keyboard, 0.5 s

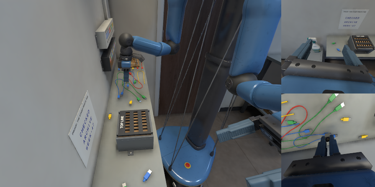R -100 429 733, -8 100 -3, 6 -3 -100, 13. L 173 260 146, -90 42 -6, 1 16 99, 94. Base. Camera 552, -2 59 80, 100 3 0

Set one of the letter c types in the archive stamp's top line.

R> a1 r17 s119 x3
